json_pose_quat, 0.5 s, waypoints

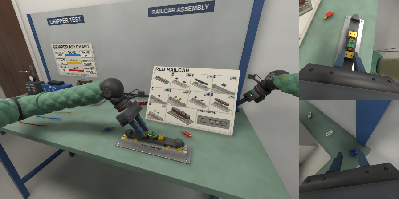R 1014 -284 58, 30 53 -79, 87 -50 0, 43. L 550 75 66, 8 -58 -81, -99 -13 0, 25. Base. Camera 156 -158 405, 81 42 -40, 45 -89 -3
{"right": {"position": [1.014, -0.284, 0.058], "rotation": [0.164, -0.819, -0.473, -0.281], "gripper": 0.043}, "left": {"position": [0.550, 0.075, 0.066], "rotation": [0.201, 0.717, -0.626, 0.230], "gripper": 0.025}, "base": [0.000, 0.000, 0.000]}

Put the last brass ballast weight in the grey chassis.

{"left": {"position": [0.550, 0.074, 0.061], "gripper": 0.016}}
